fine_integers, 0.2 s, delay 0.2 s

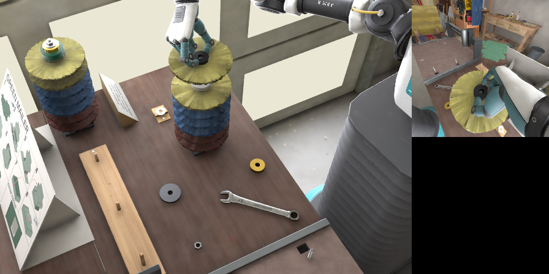R 456 -373 333, -19 46 -86, 91 42 2, 21, tips 18 22 107, 17 70 108, 6 45 62, -10 43 56, -22 42 50. Base. Camera 942 383 1242, -32 -49 -81, -83 55 0
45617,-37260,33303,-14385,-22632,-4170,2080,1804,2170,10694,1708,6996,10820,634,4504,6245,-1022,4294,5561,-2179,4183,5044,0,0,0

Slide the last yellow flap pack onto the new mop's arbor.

45650,-37185,28570,-14389,-22641,-4176,565,1769,2822,10407,1857,6142,10519,637,4428,6304,-1056,4266,5602,-2139,4184,5051,0,24,1
